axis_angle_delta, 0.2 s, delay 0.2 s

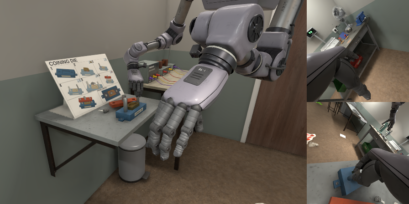R 273 -326 88, 4 5 -100, 26 96 6, 5, tips 16 35 124, 21 55 125, 5 55 125, -12 43 56, -28 40 50. L 550 273 232, 0 0 -100, -100 0 0, 96, tips 15 12 123, 26 -105 124, 5 -106 125, -16 -106 122, -40 -102 103. Base. Camera 773 487 417, -56 -75 -36, -81 58 4

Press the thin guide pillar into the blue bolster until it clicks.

right position: 0.0 0.0 -1.5; rotation: -0.41 0.17 -0.89 0.2; gripper: 0.0; thumb: 0.4 3.8 -1.9; index: -0.1 -1.7 -0.8; middle: 0.0 -2.0 -1.1; ring: 0.0 0.0 0.0; little: 0.0 0.0 0.0
left position: 0.0 0.1 0.0; rotation: 0.98 -0.16 0.07 0.1
base: 0.0 0.0 0.0
